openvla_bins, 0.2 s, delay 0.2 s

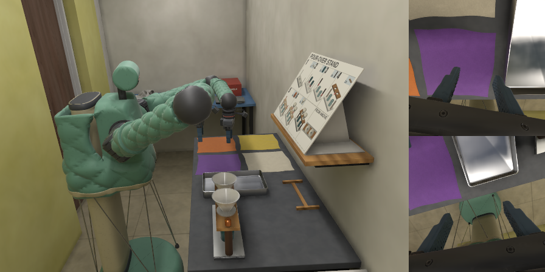R -18 -2 1449, 6 93 37, -5 38 -93, 84. L 135 14 1592, 5 93 38, -22 38 -90, 55. Base. Camera 1626, -6 -93 -38

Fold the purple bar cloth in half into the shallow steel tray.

127 132 158 127 128 128 152 139 135 141 128 122 124 118 128 128 128
